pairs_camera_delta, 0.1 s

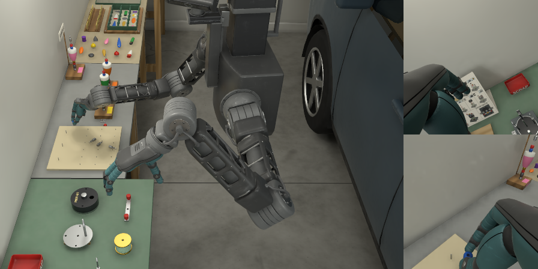R -539 -59 2042, -44 79 43, -43 -60 67, 2, tips 15 34 125, 16 59 126, 7 44 69, -10 41 62. L -159 112 1148, -4 76 65, 99 -7 14, 96, tips 15 12 123, 21 -106 124, 4 -106 125, -13 -107 122. Base. Camera 1389, 4 -76 -65

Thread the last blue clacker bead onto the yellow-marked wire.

R: position x=+36 y=-37 z=+9 rotation rx=+0.0 ry=-0.6 rz=-0.9 grip=-2 thumb thumb_x=+0 thumb_y=+5 thumb_z=-2 index index_x=+1 index_y=-5 index_z=-1 middle middle_x=+0 middle_y=+0 middle_z=+0 ring ring_x=+0 ring_y=+0 ring_z=+0 | L: position x=+0 y=+0 z=+0 rotation rx=+0.0 ry=+0.0 rz=+0.0 | base forward=+0 left=+0 turn_left=+0.0
